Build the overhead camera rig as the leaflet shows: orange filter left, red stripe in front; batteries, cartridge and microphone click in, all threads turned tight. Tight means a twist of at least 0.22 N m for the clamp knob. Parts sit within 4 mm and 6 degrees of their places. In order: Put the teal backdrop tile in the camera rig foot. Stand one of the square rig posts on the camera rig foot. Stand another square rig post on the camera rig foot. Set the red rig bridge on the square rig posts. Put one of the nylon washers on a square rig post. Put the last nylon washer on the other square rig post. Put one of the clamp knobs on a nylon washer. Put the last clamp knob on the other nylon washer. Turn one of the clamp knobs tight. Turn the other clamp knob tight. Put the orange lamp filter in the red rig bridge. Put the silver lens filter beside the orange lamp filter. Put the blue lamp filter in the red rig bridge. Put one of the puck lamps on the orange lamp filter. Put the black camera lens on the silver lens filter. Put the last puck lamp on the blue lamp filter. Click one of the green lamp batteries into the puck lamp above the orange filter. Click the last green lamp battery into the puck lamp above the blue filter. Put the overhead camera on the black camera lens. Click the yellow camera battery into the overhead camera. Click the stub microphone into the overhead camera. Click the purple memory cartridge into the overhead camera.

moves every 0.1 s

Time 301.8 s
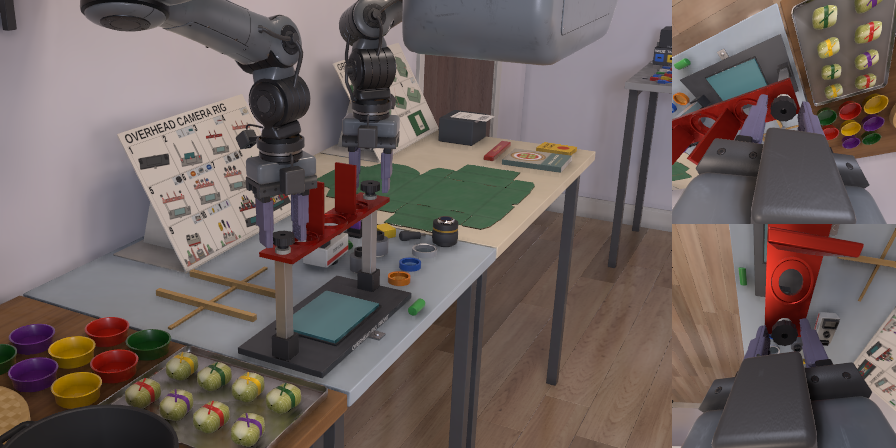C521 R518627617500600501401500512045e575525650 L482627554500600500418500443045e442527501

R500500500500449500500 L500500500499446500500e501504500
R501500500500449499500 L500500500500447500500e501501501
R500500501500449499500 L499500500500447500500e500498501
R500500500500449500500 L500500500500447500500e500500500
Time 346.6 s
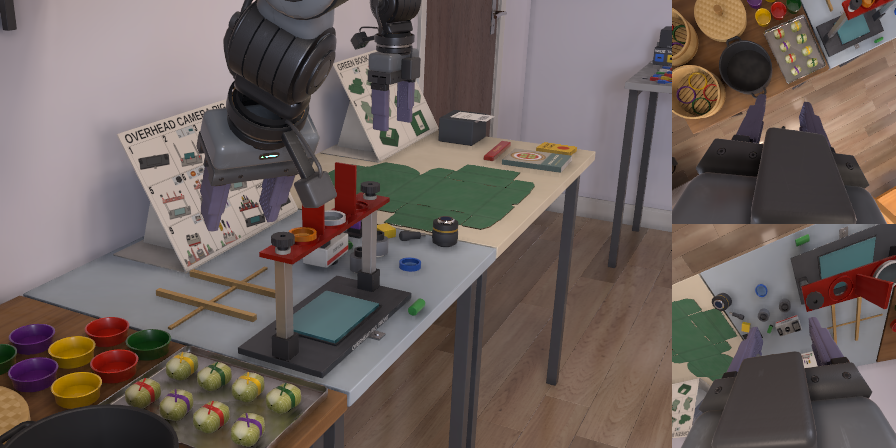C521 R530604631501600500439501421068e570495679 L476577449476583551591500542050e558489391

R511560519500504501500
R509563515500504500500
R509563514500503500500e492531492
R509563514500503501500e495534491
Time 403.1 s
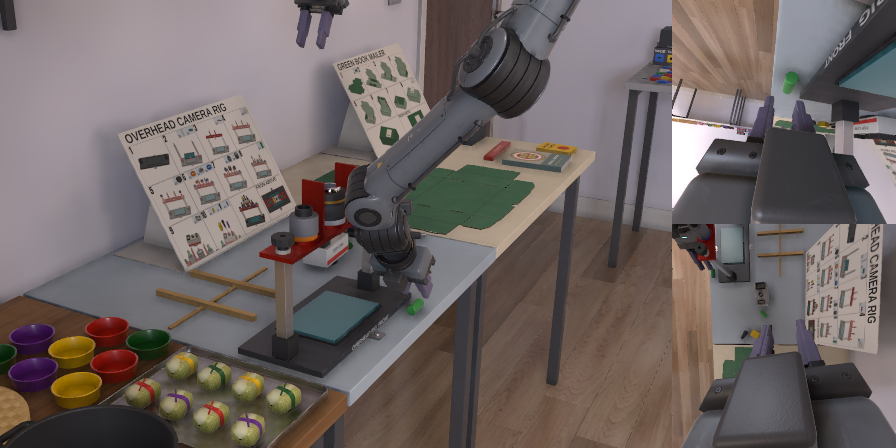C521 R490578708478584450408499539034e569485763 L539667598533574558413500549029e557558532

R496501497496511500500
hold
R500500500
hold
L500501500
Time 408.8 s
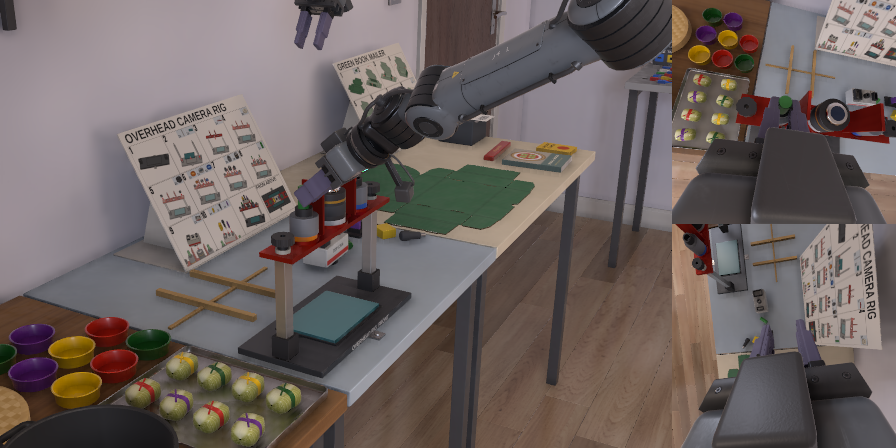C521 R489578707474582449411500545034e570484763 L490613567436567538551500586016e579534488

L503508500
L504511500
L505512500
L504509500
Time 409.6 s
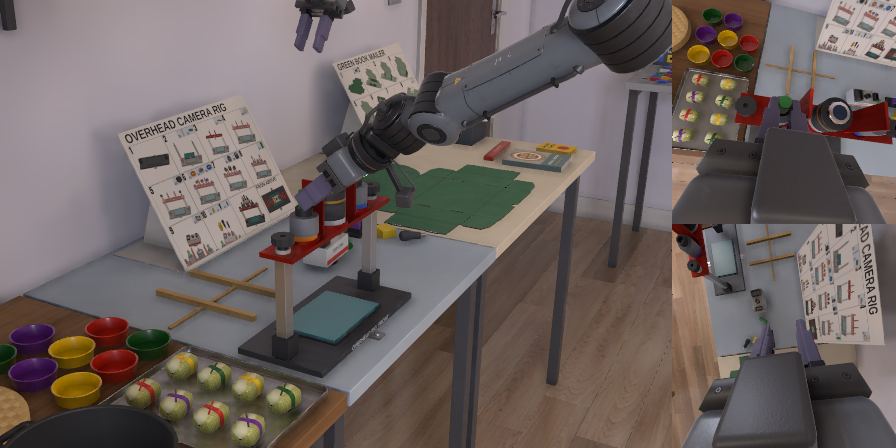C521 R489580707473584453414501552034e570484763 L490615567435566538551500586016e580535488

R506526496508521494500 L502506500
R508533495511526491500 L499502500499500498510
R510538493511529487500 L499501500499500498509
R510538492510530486500 L499500500
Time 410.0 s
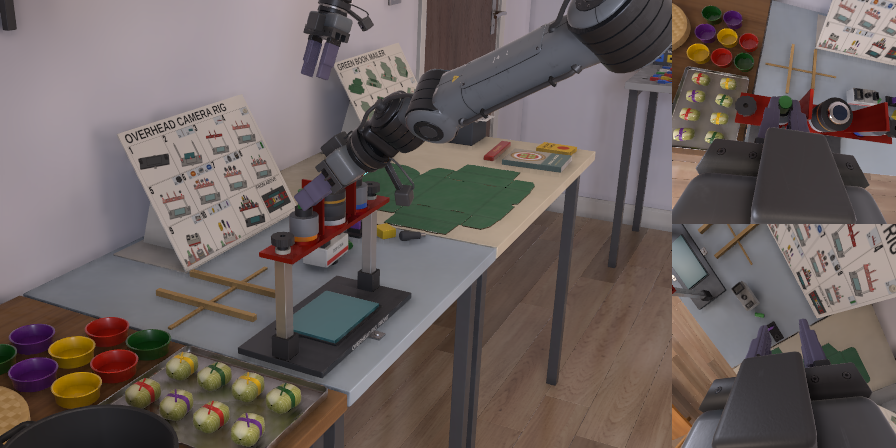C521 R493596704473594478442503581042e562491762 L490615567436567538551500586016e579535488

R511538492509530484500 L499492500
R512539491508530483500e457531482 L500483500
R512539490506530482500e457530477 L499479499
R512538489504530482500e462529475 L501480498500501500500
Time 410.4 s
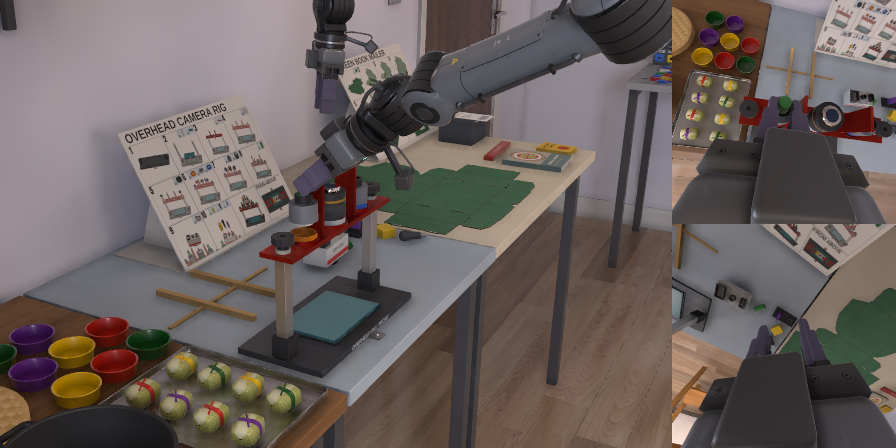C521 R498613700494600495485504599042e544504755 L490608567436567538551500586025e580532487

R513539488501530482500e469529475 L506483491500502499500
R513540485499530482500 L513486480499504497500
R513540484497530481500 L519484468498506496500
R512540483496530482500 L523480458497507496500
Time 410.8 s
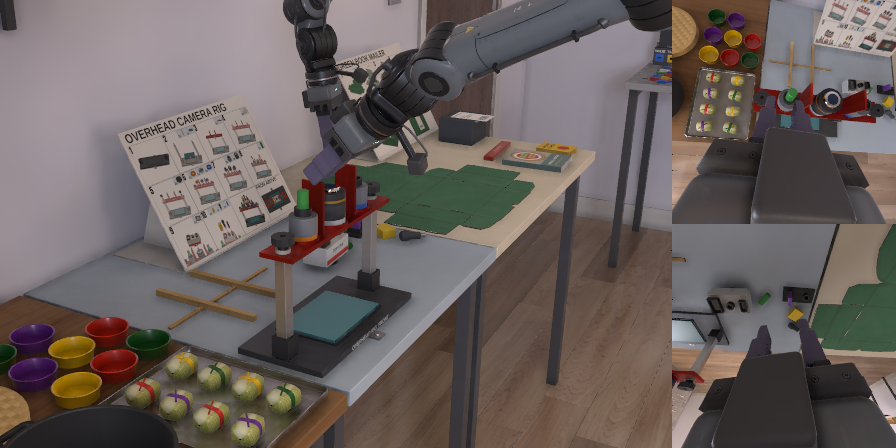C521 R503628694516598491526504596042e532517744 L495601559441570540555500583025e585522480

R511540482494529483500 L526479453497507495500
R511540481492529484500 L526478451497507495500
R509541481490530486500 L525478451497507496500
R507542480489530487500 L525479450498506496500
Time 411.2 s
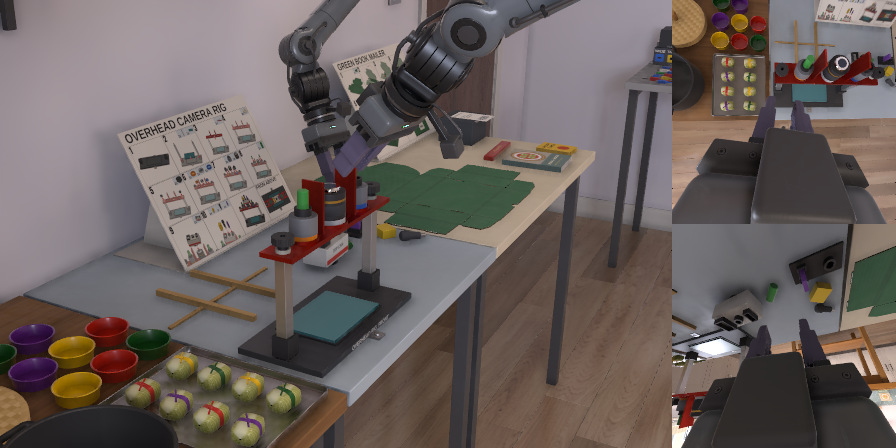C521 R508649685532588465571503570042e530531734 L507590534451576542565500576025e598503474

R505543480488529488500 L525479450498505496500
R502542480488528491500 L524479449497505496500
R502534484490523493500e513534469 L524480450497505497500
R502525490493517495500e510528471 L522481453497504497500
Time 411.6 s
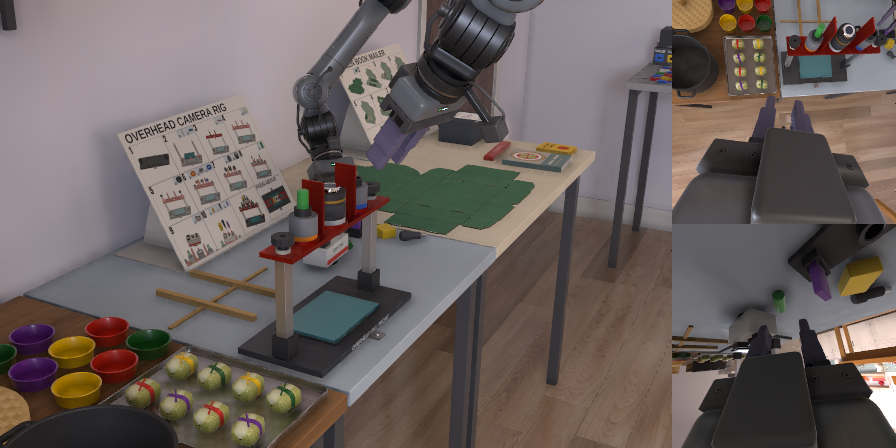C521 R509665676525576439593500538042e534548721 L518581511458580542570499572025e610488473

R500514495496510498500e506515483 L517484462497502498500
Re502504495 L512489473497501498500
R499500502 L507495487
hold
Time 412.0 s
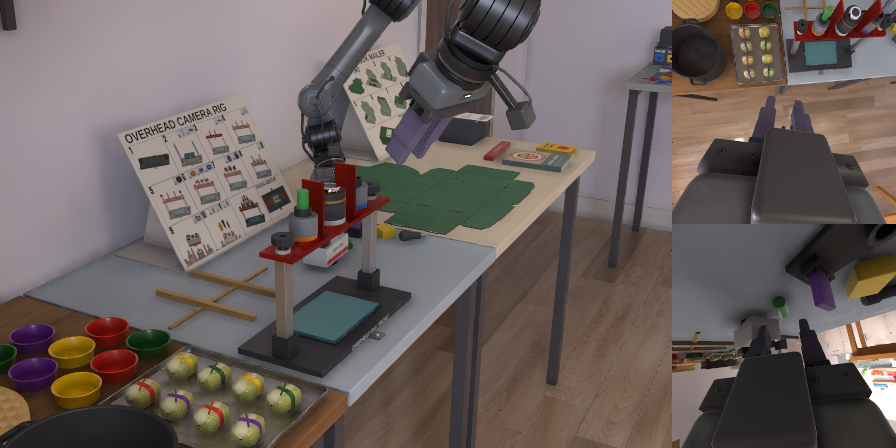C521 R509668675522574436595500532042e535552716 L522577501460583540571500570025e616481474

hold
hold
hold
hold
R500509500
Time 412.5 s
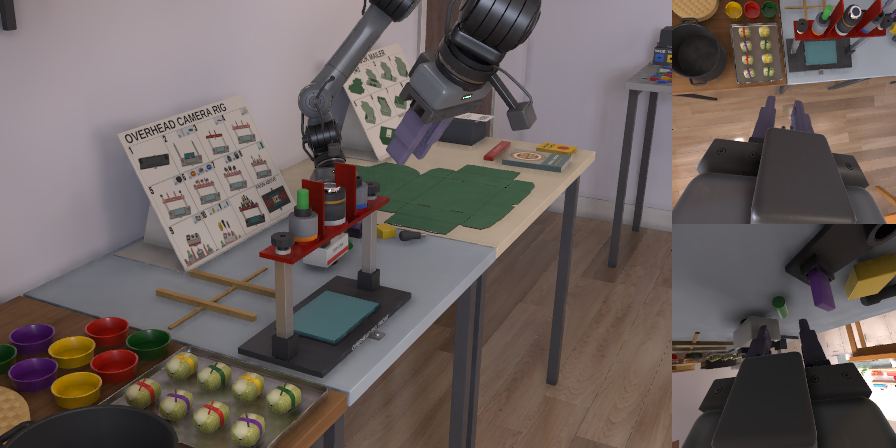C521 R509668676522574436595500533042e536552716 L522577502460583540571500570025e616481474

R500518501
R499520499
R498516500
R498509501
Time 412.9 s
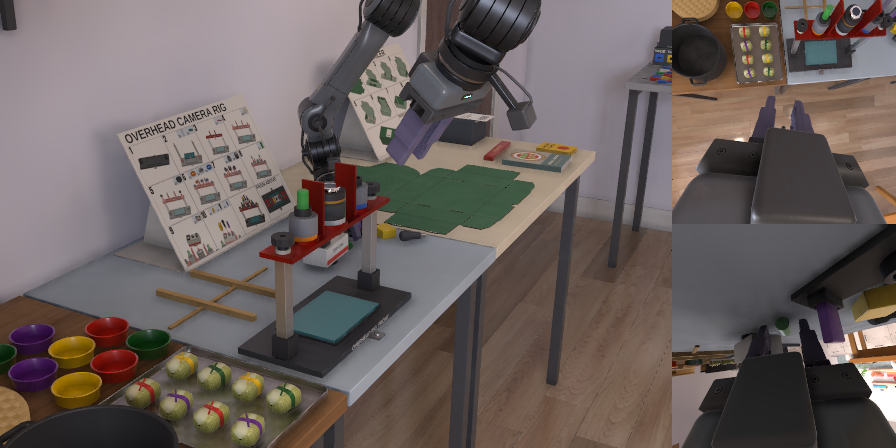C521 R509675675522574436594500533042e532557699 L522577501460583540571500570025e616481474

R500503502501499500500
hold
R500500499500500500466
hold
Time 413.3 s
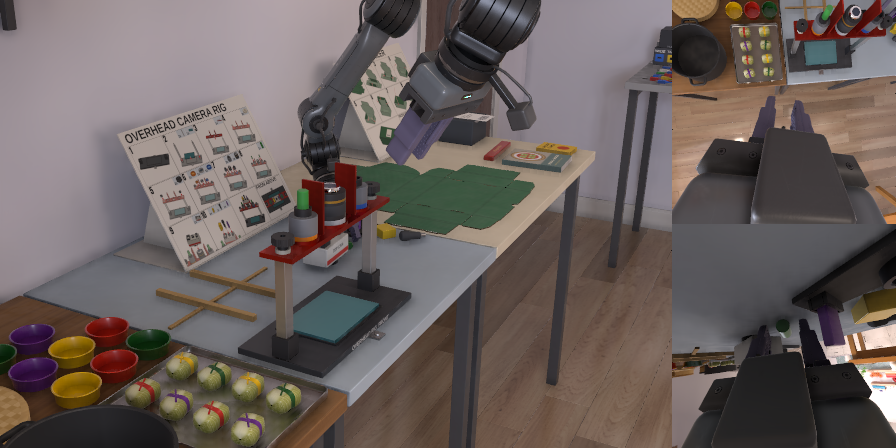C521 R509676676522574437594500533042e532557698 L522577502460583540571500570025e615481474

hold
hold
hold
hold
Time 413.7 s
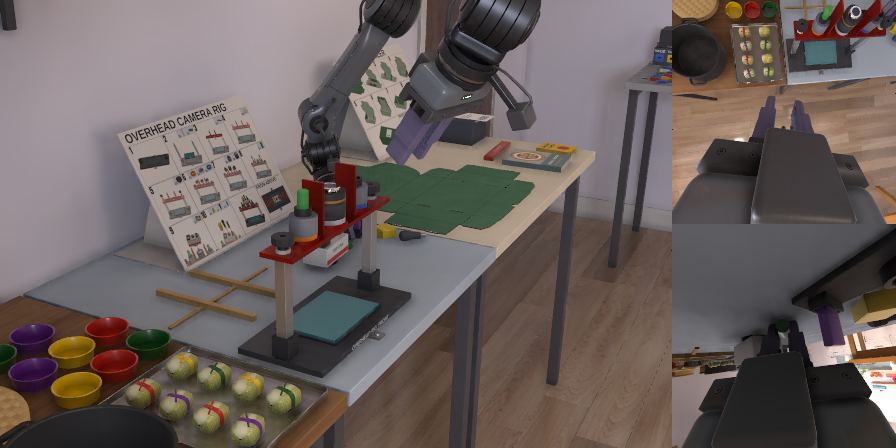C521 R509676676522574437594500533016e532557698 L522577502460583540571500570025e615481474

hold
hold
R502490500501498500500e499491526
R502478499502494501500
R497469502505484505500
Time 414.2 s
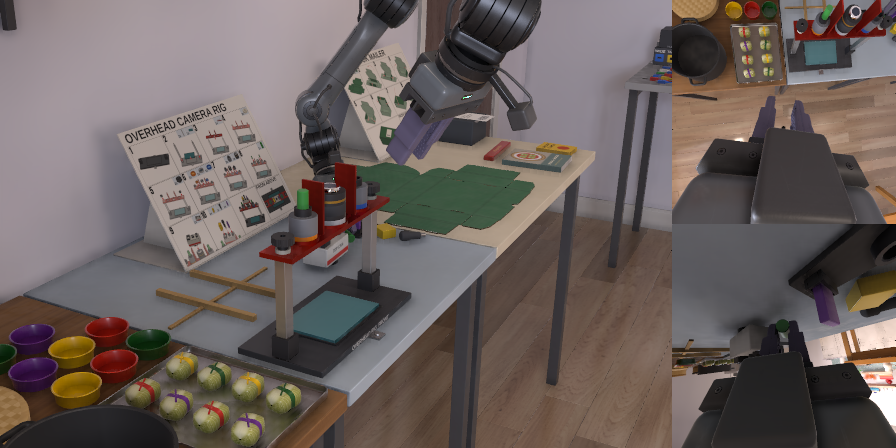C521 R509670676525576441592500540016e533554709 L522577502460583540571500570025e616481474

R497468499507474507500
R498469496508468508500
R498470496509466510500
R498470497509466511500
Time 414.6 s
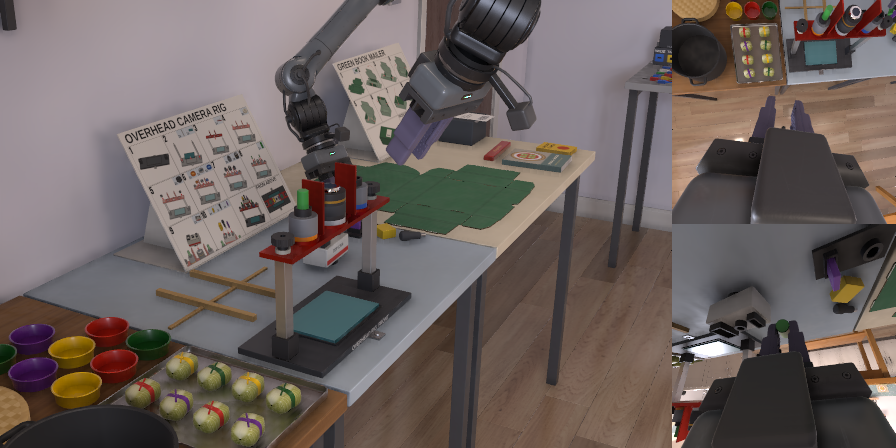C521 R508656674536587468562504579016e529543721 L522577502460583540571500570025e616481474

R497469496508466511500
R496470493506466513500
R495471492504466514500e487480506
R495471491502467514500
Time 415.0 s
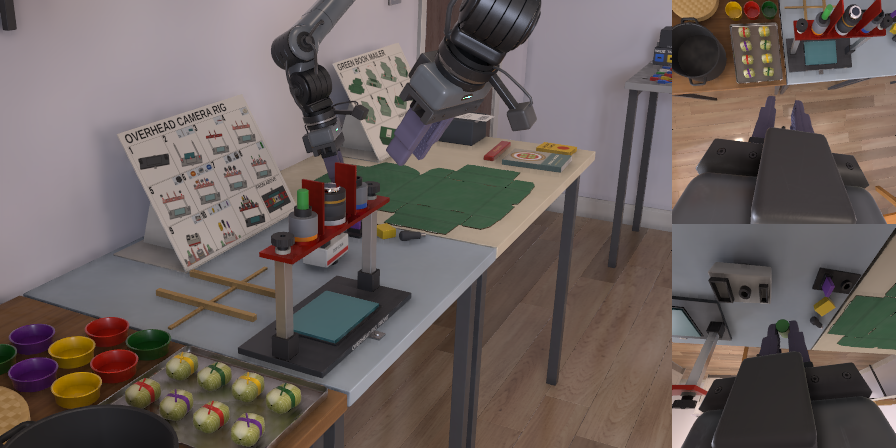C521 R506643672527596493513504599016e523534724 L522577502460583540571500570025e615481474

R493471489500467514500
R494473486498467514500
R494473484496467515500
R494473481494467515500
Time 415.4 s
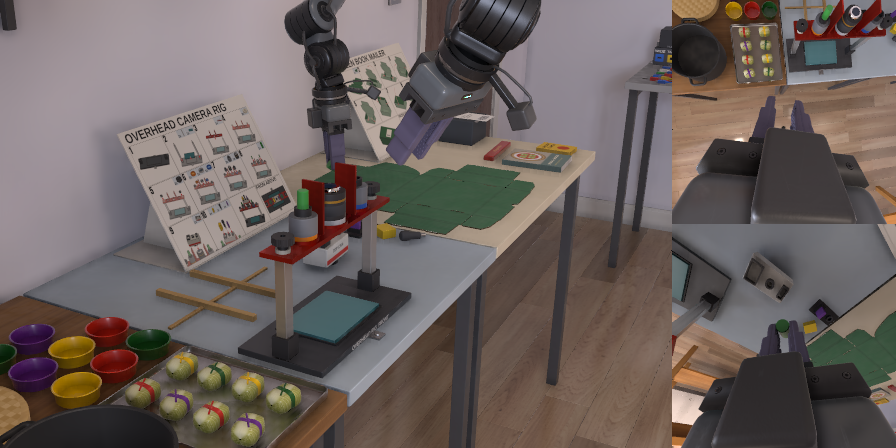C521 R504632666508600499468504595016e521528728 L522577502460583540571500570025e616481474

R495474479492467514500
R495475476490467513500e504485515
R496475474489467513500e505485515
R497477472487468511500
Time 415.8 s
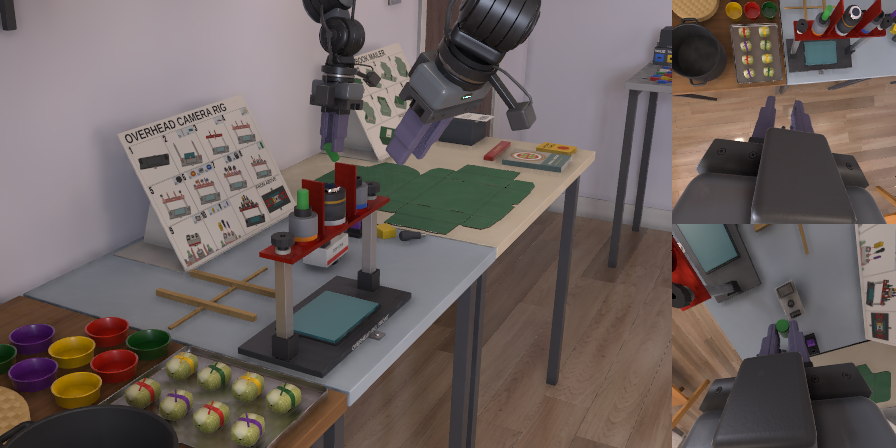C521 R501619654490598482421503561016e523522734 L522577502460583540571500570025e615481474

R499478469485468509500
R500479466483468507500
R502481464483467506500
R504483461483467504500
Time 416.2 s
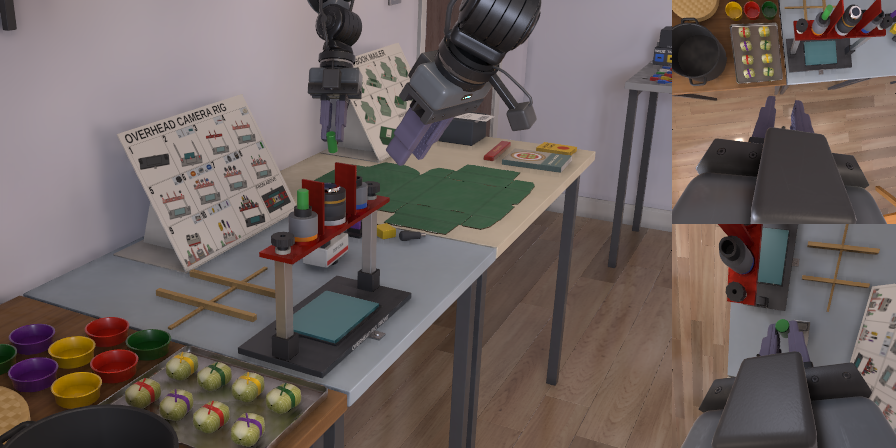C521 R501610639496589454401503514016e525519737 L522577502460583540571500570025e615481474

R506485459482467502500e487501486
R508489456483467499500
R510492456485467497500
R514497454487466496500
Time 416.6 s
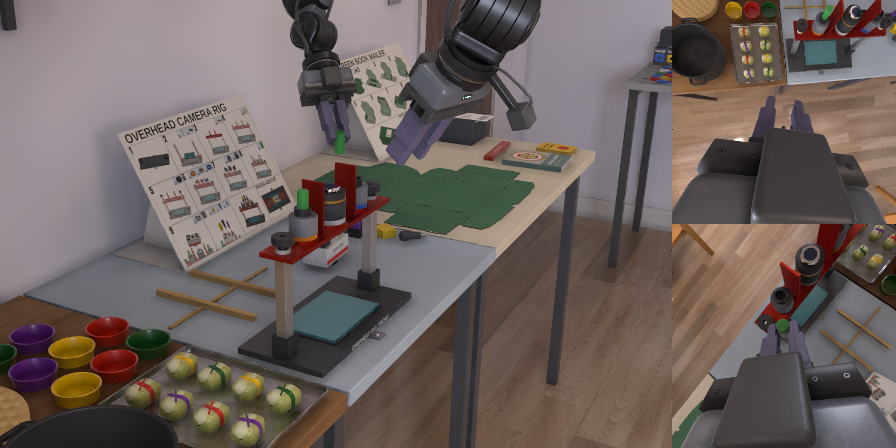C521 R505606620525575439407502463016e517521727 L522577502460583540571500570025e616481474

R515501456489467496500
R514503463493472496500
R511503474496479497500
R506503487498488499500
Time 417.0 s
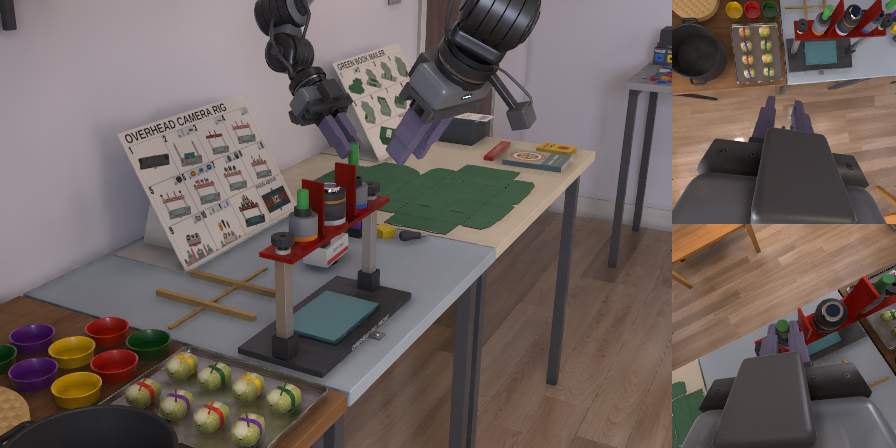C521 R510607606550567446426500433016e506524703 L522577501460583540571500570025e616481474

R502501496
R500500500
hold
R500501500
R500506501
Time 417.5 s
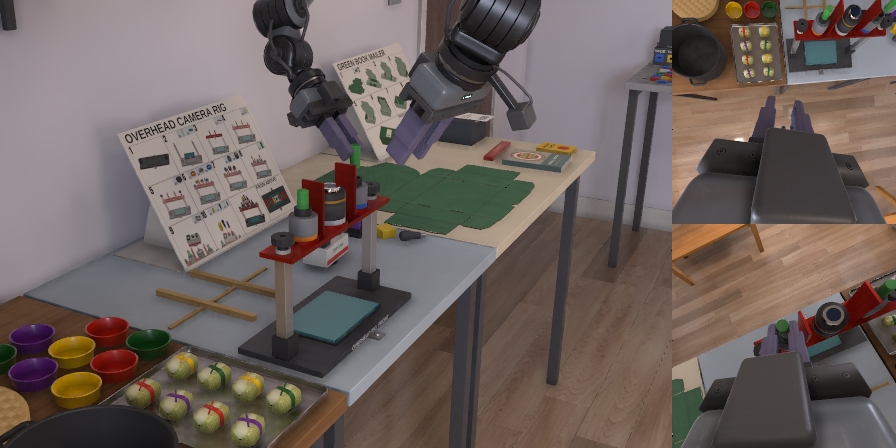C521 R510607605552567447429500430016e505524701 L522577502460583540571500570025e616481474

R500513502
R500512502
R500509501
R500507501
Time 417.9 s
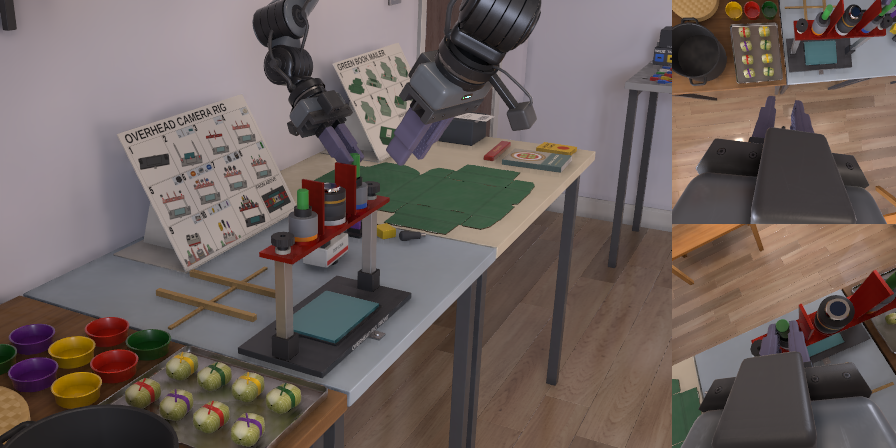C521 R510612605552567447429500430016e505526699 L522577502460583540571500570025e616481474

R500506500
R499504500
hold
hold
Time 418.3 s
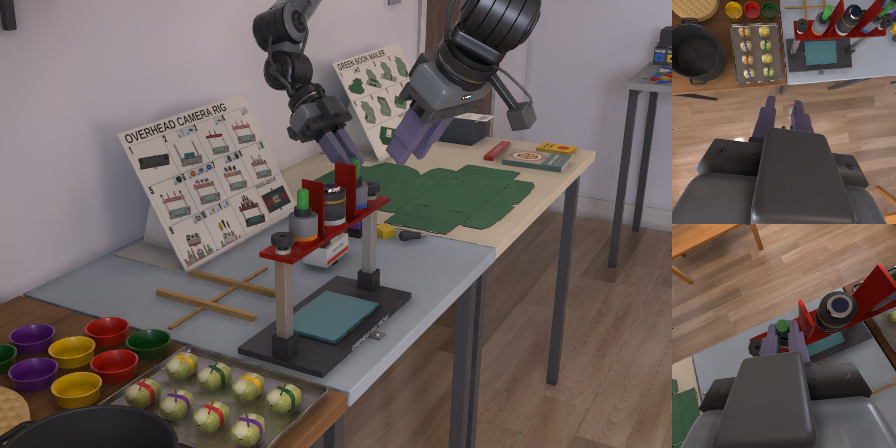C521 R510614605552567447428500430016e506527699 L522577502460583540571500570025e616481474

hold
hold
hold
R500499500
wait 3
R500503500e498498498
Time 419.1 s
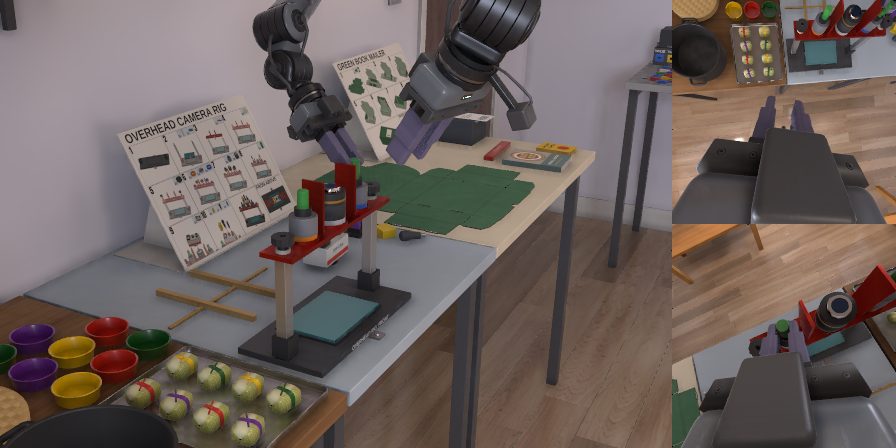C521 R510614605552567447428500430016e506527699 L522577502460583540571500570025e616481474

R500505500
R501506501
R502506501
R501505501
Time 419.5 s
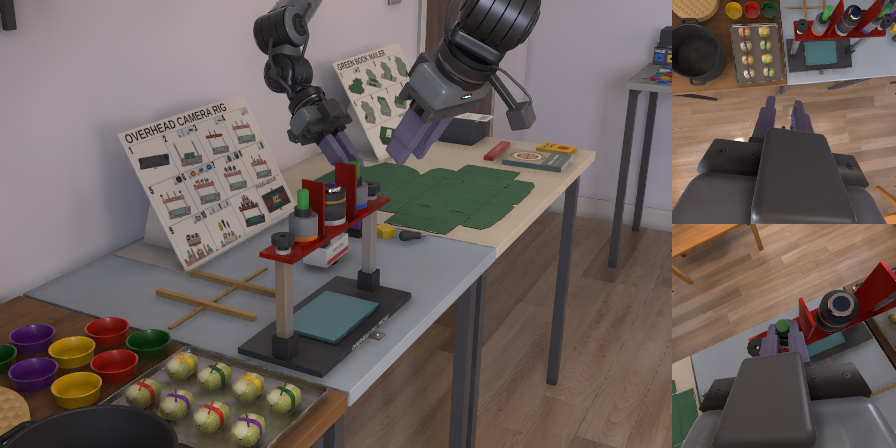C521 R510615605552567447429500430016e505527698 L522577502460583540571500570025e616481474

hold
hold
R500493500
R499480500
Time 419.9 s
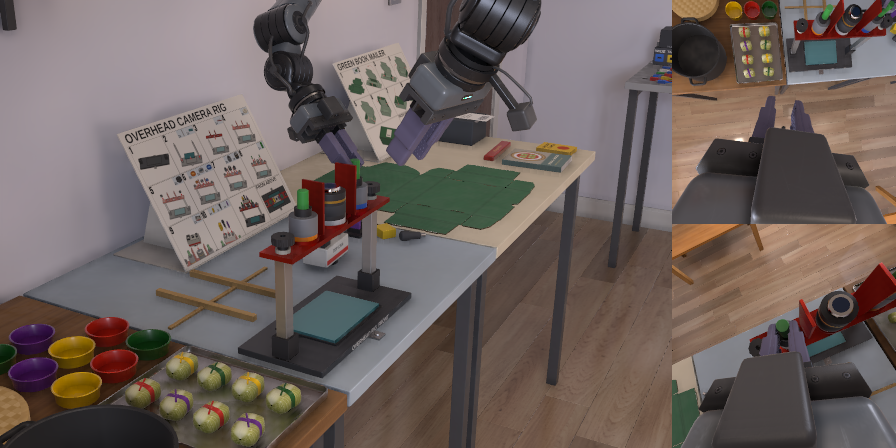C521 R510613605552567447428500430016e505526699 L522577502461583540571500570025e616482474

R498466499
R499460501501501500500
R506460511505507502500
R514466523510515505500
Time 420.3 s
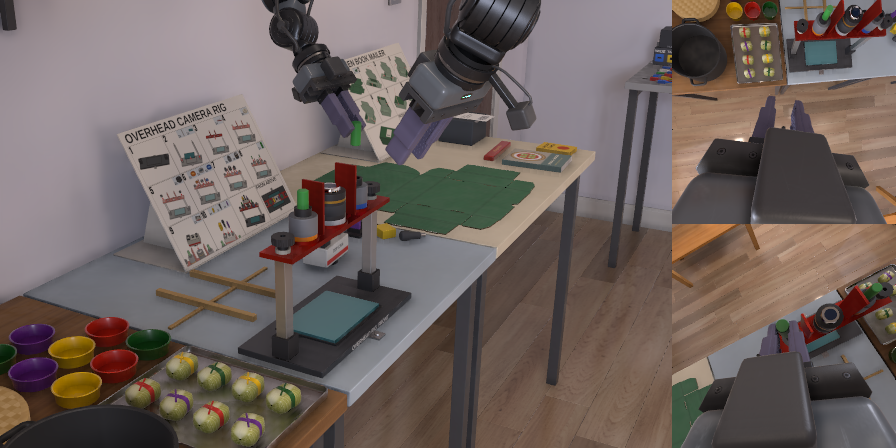C521 R512596608545572447423502436016e505519708 L522577501460583540571500570025e616481474

R522482535514522508500
R526499541518527508500e521490545
R527513542520529505500
R525523541521528502500
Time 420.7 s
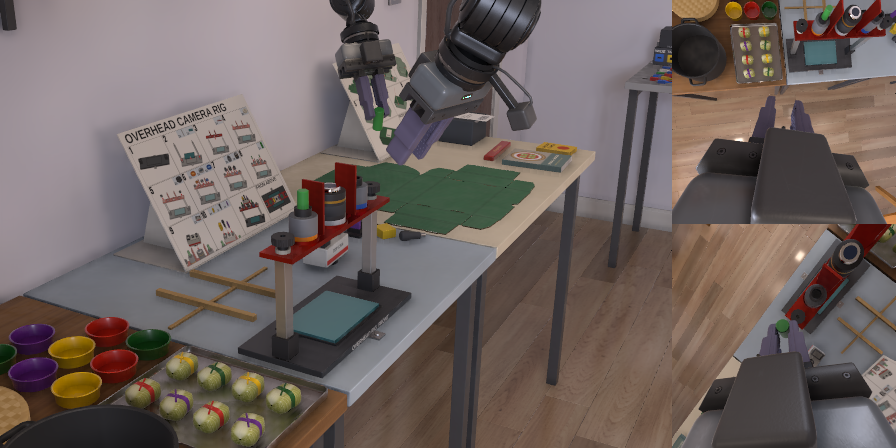C521 R523597626518589457404507474016e514516727 L522577502460583540571500570025e616481474

R524533539522528497500
R523540535523528494500
R522546532522527490500
R521550530521527488500
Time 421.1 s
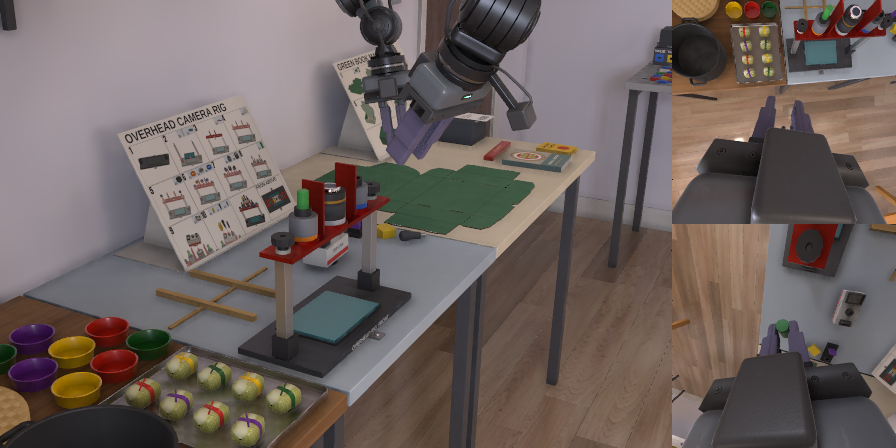C521 R533616641516597482404520520016e516523725 L522577502460583540571500570025e616481474

R521552529521527487500e501524480
R521551528521527487500
R520550527521527487500
R522550527521527486500
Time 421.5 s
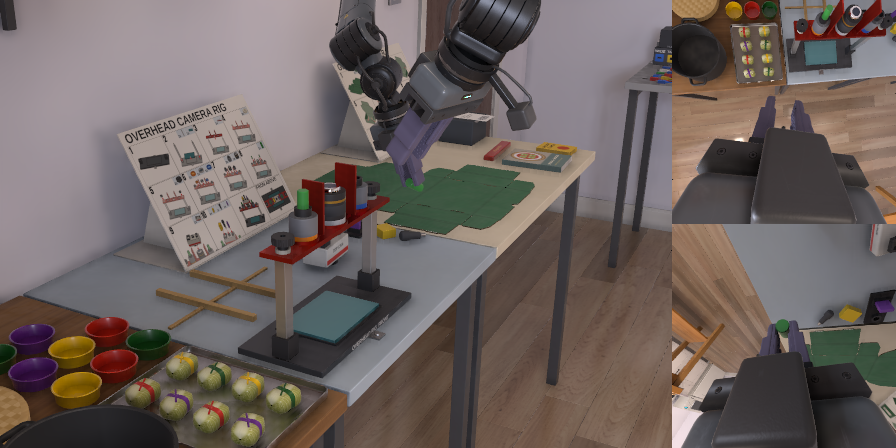C521 R543639654534594503427525564016e518534716 L522577502460583540571500570025e615481474

R522550526521527486500
R521549526520526487500
R521549525520526488500
R520547524520525488500
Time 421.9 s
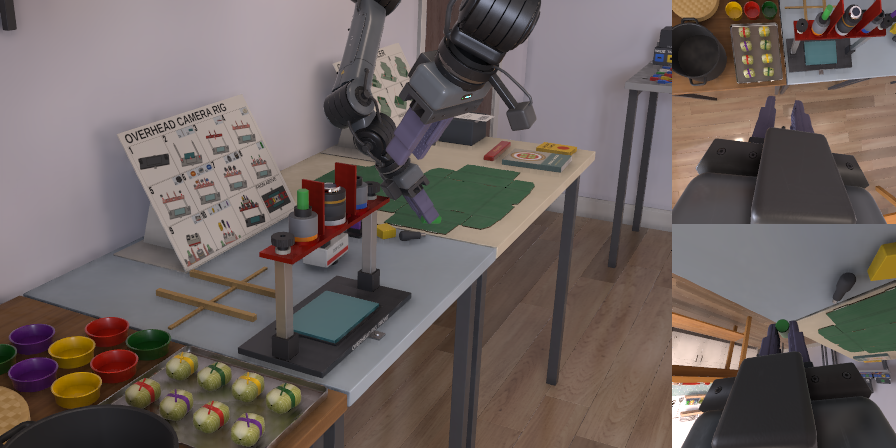C521 R553661665557582512464512593016e525548706 L522577502460583540571500570025e615481474

R516539519516521490500
R510530514511515494500
R504522509506508497500
R501517504
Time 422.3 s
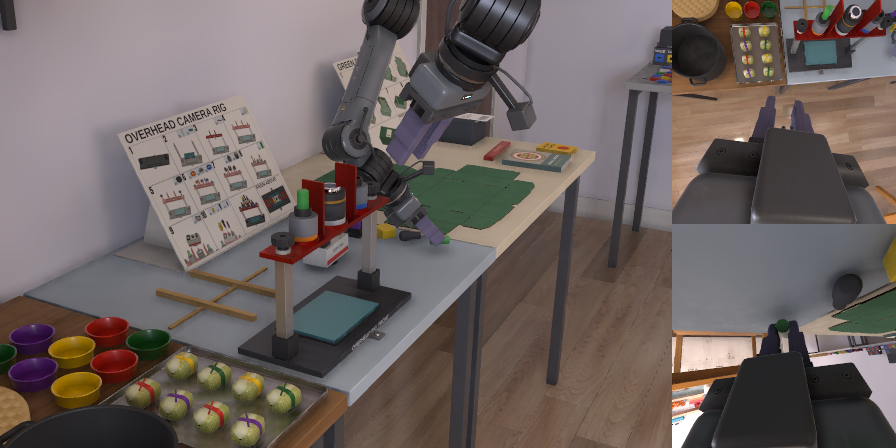C521 R557673670566574511483501599016e531557693 L522577502460583540571500570025e615481474

R499510501501500500500
hold
hold
hold
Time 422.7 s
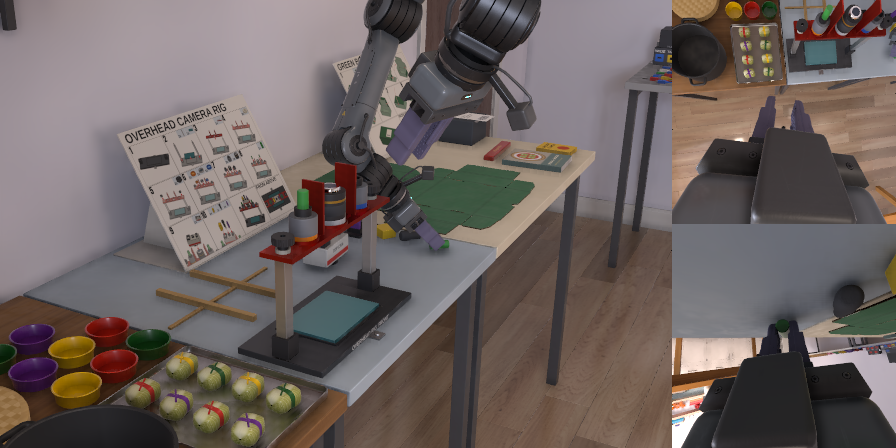C521 R557675670566574512483500599016e532559689 L522577502460583540571500570025e615481474

hold
R500501499
R500503500500500500518
hold
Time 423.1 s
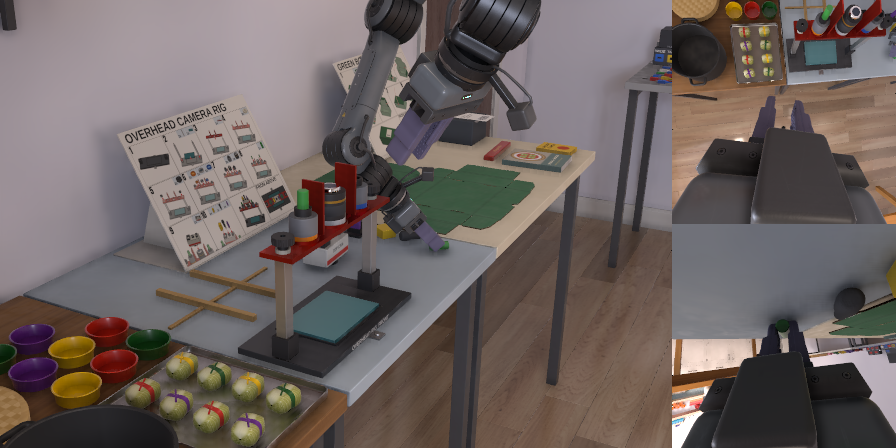C521 R557676670566574511483500599016e532559689 L522577502460583540571500570025e615481474

R500501500
hold
hold
hold
